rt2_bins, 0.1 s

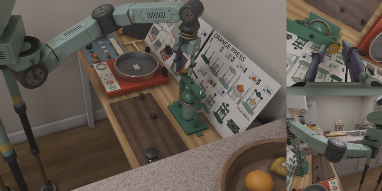R 822 -9 213, 0 0 -100, -67 74 1, 43. Base. Camera 529 -994 947, 10 75 -65, 99 -12 1

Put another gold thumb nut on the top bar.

0 124 127 134 128 128 133 163 128 128 128
